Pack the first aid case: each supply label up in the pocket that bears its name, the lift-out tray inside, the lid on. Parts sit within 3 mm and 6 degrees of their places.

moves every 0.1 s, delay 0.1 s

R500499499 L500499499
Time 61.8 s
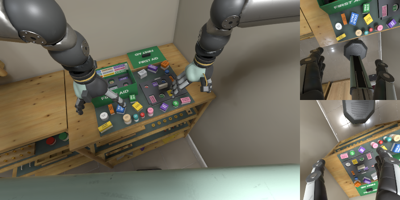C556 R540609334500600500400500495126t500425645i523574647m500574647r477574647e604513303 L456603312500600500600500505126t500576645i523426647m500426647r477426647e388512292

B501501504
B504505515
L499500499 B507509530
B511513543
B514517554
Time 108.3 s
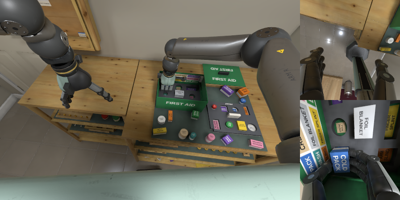C556 R524660381502598520488520403037t500449646i523504644m500504644r477504644e574555325 L443603318500600500600500505126t500576645i523426647m500426647r477426647e382510283

R501504499
R501504498
R501504498
hold
hold
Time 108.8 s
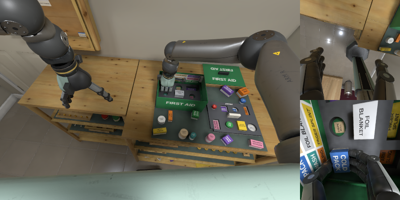C557 R524663381502598521488521403037t500449646i523504644m500504644r477504644e573557325 L443603318500600500600500505126t500576645i523426647m500426647r477426647e382510283

hold
Rt500494499i500505502m500505502r500505502
Rt500491498
Ri500506502m500505502r500505502
Rt500493499i500505502m500505502r500505502
Rt500496500i500503501m500503501r500503501
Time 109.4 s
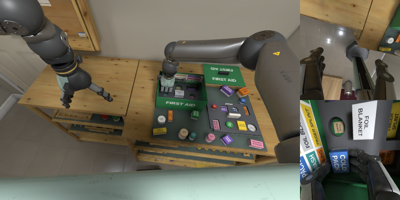C556 R524664381502598520488520403045t500445645i523508646m500508645r477508645e573557325 L443603318500600500600500505126t500576645i523426647m500426647r477426647e382510283

Rt500498500
Rt500500501i500502500
Rt500501501
Rt500502502i500501500
Rt500500501
Rt500498500i500499500
Rt500495499
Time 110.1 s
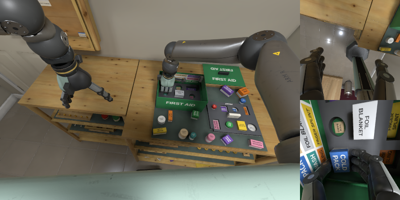C556 R524663381502598521488521403048t500446646i523512647m500511646r477511646e573557325 L443603318500600500600500505126t500576645i523426647m500426647r477426647e382510283

Rt500492498
hold
R501497500
R501492501t500492498
R501487500
R500486497
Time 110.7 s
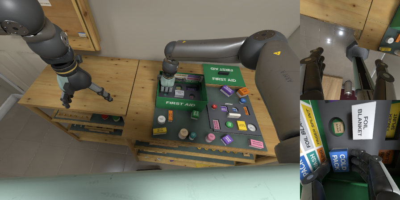C556 R524662381502598520488520403049t500444646i523511646m500511646r477511646e573557325 L443603318500600500600500505126t500576645i523426647m500426647r477426647e382510283

R500488494
R499492489t500496500
R499496488t500500501
Rt500506501
Rt500507500
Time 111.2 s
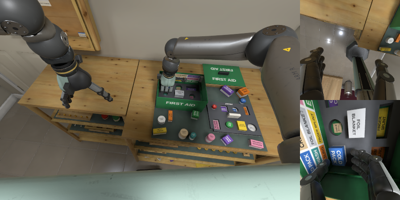C556 R523658377502598521488521403056t500438645i523511646m500511646r477511646e576554325 L443603318500600500600500505126t500576645i523426647m500426647r477426647e382510283

Rt500506500
Rt500505500
R501497497499498500500t500508500i500512500m500512500r500512500
R501491494499495500500t500511500
R502481488499488501500t500512500e510484498 Le501500501
